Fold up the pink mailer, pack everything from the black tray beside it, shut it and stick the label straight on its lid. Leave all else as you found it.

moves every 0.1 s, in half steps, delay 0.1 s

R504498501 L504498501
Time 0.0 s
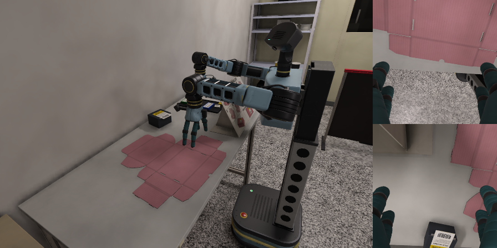C529 R521613542500600500455500411112t519434631i519566631m481566631r481434631e579585584 L509615438500600500545500589112t519566631i519434631m481434631r481566631e575566398

E490498
E466493
E432487
E400481
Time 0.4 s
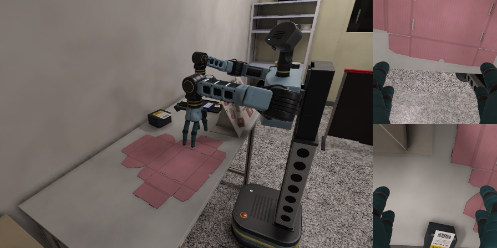C529 R521613542500600500455500411112t519434631i519566631m481566631r481434631e579585584 L510615438501600500545500589112t519566631i519434631m481434631r481566631e575566398

E379477
E376476
E390479
E421485
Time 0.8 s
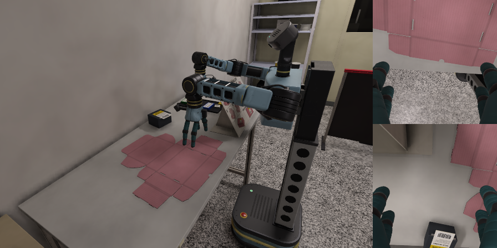C529 R521613542500600500455500411112t519434631i519566631m481566631r481434631e579585584 L510615438501600500545500589112t519566631i519434631m481434631r481566631e575566398

hold
hold
R503500501
hold
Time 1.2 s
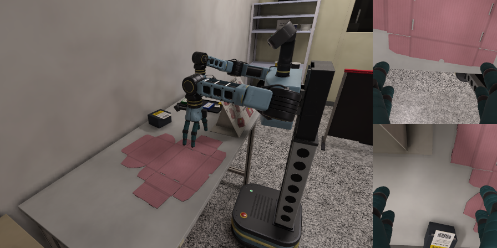C529 R521613542500600500455500411112t519434631i519566631m481566631r481434631e579585584 L510615438501600500545500589112t519566631i519434631m481434631r481566631e575566398

hold
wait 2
B499503500
B497513500
B495526500
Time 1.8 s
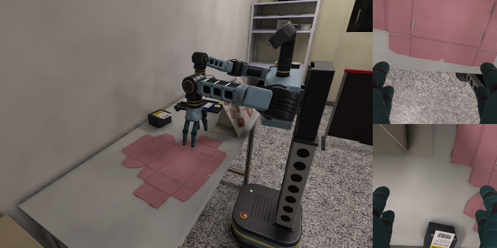C529 R520613541500600500455500411112t519434631i519566631m481566631r481434631e579585583 L509615437501600500545500589112t519566631i519434631m481434631r481566631e575566398

B492538499
B490547499
B489551499
B489550500
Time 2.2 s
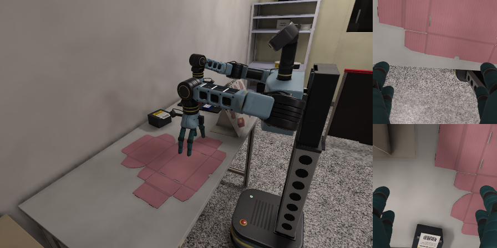C529 R517613528500600500455500411112t519434631i519566631m481566631r481434631e575585569 L506615424500600500545500589112t519566631i519434631m481434631r481566631e571566384

B490544500
B493535499
B496522499
B497510500
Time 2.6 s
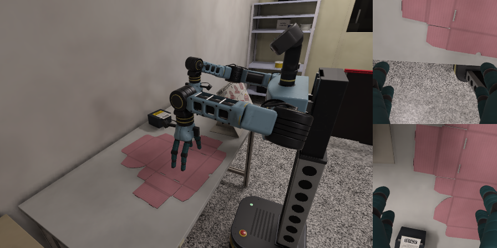C529 R512613509500600501454501411112t519434631i519566631m481566631r481434631e571585552 L501615405500600500545499589112t519566631i519434631m481434631r481566631e566566366

B496506499
B491512497
B485522494
B479532492
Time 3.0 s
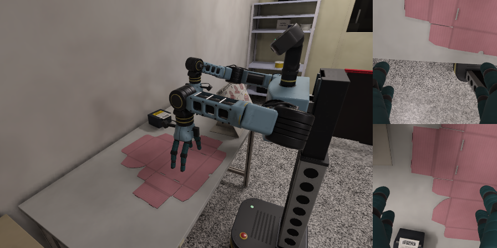C529 R512613507500600499454500411112t519434631i519566631m481566631r481434631e571585547 L500614403500600499546500589112t519566631i519434631m481434631r481566631e565566361

B475540491
B471546489
B467551488
B464555487
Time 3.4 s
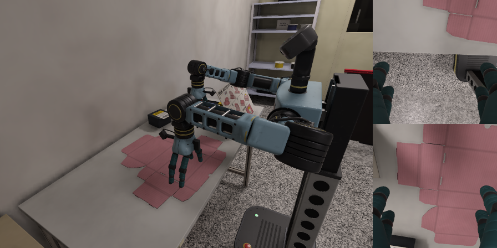C529 R515613487500600500451500413112t519434631i519566631m481566631r481434631e574585529 L500615383501600500549500587112t519566631i519434631m481434631r481566631e564566344

B463558486
B462560485
B462560486
B462558486
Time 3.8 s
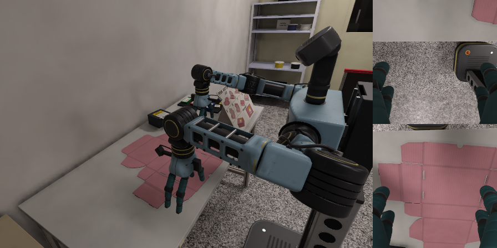C529 R518613466500600500448500414112t519434631i519566631m481566631r481434631e579585503 L500615363500600500552500586112t519566631i519434631m481434631r481566631e562566319

B464555487
B467551488
B471546489
B475539491
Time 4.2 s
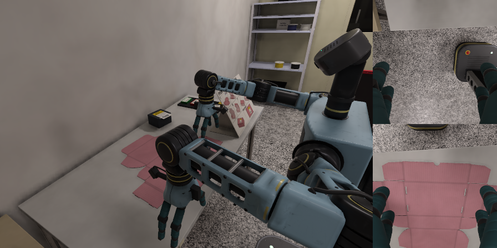C529 R521613440500600500445500417112t519434631i519566631m481566631r481434631e583585478 L498615337500600500555500583112t519566631i519434631m481434631r481566631e559566294

B479531492
B485523494
B491515496
hold
